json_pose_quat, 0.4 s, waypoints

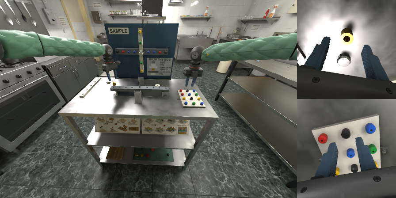R 787 -292 75, 0 0 -100, -3 -100 0, 32. L 914 305 67, 0 0 -100, -85 53 0, 55. Camera 151 0 429, 80 1 -61, 1 -100 0
{"right": {"position": [0.787, -0.292, 0.075], "rotation": [0.001, 1.000, -0.013, -0.001], "gripper": 0.032}, "left": {"position": [0.914, 0.305, 0.067], "rotation": [0.002, 0.486, -0.874, 0.001], "gripper": 0.055}}

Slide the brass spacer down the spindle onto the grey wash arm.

{"left": {"position": [0.913, 0.304, 0.022], "rotation": [-0.001, 0.488, -0.873, 0.002], "gripper": 0.048}}
